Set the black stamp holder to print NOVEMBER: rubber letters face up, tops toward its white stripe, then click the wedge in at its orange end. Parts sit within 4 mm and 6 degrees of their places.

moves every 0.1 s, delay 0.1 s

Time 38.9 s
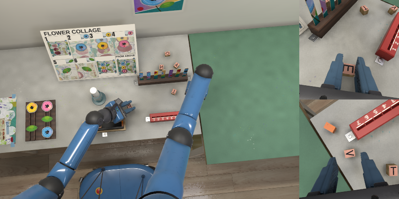C576 R546831324490594467404500527044e523757271 L470830318563568538547506412025e401776222

L457486466494518496500
L458489465497519496500
L462493468500518497500
L471504476501514497500
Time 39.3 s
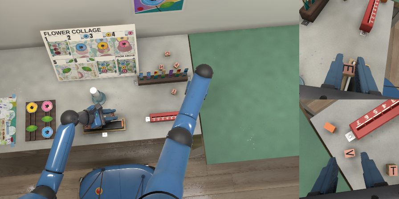C576 R546831324490594467404500527044e523757271 L451825304573567517523499403025e396777214

L481515483501510497500
L491517491501506499500
L497514497
hold
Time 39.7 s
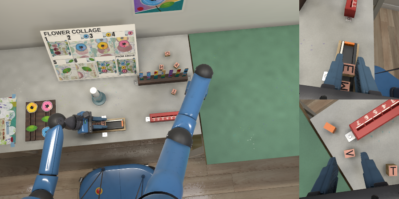C576 R546831324491594467404500527044e523757271 L444830297576564508511500401025e395778214

L500502500
hold
hold
R500506499 L499501500
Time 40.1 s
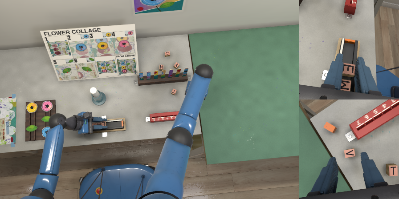C576 R546831324490594467404500527044e523757271 L444831297576565508511500401025e395778214

R500513499 L498503500
R500519499 L498505500
R499523498 L499506500
R499521498 L500507500
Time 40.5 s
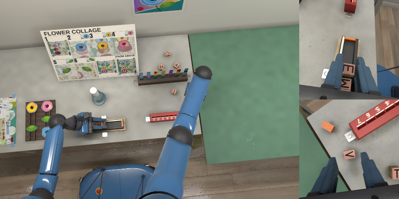C576 R546838323490594467404500527044e524754274 L443833297576565508511500401025e395777215

R499516498 L500507499
R500510499 L500506499
R500506499 L500506499
L499505500
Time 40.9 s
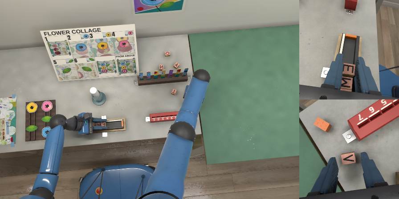C576 R546844323490594467404500527044e525751276 L443836297576564508511500401025e395777215

L499505500
L499503500
L498501500
hold
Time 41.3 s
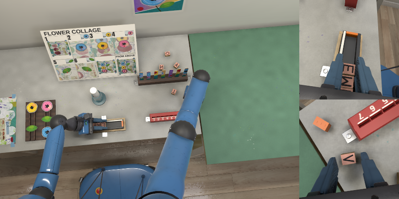C576 R546844323490594467404500527044e525751276 L443838297576564508511500401025e395777216

R500500500
hold
hold
R500500500500499500470 L500501499500500500511
hold
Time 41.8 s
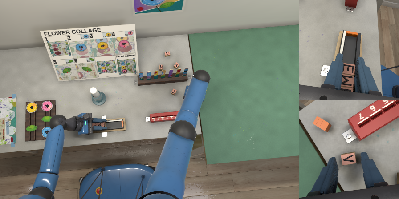C576 R546844323491594467404500527044e525751277 L443838297576564508511500401025e395777216

hold
hold
hold
hold
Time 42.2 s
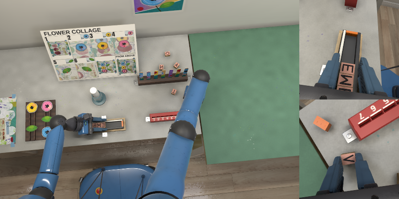C576 R546845323491594467404500526025e525751277 L443838297576564508511500401036e395777216

R500499500 L500498500
R500496500 L500491500
R500492500500501499500 L499484501
R500485503501502498500 L494476503
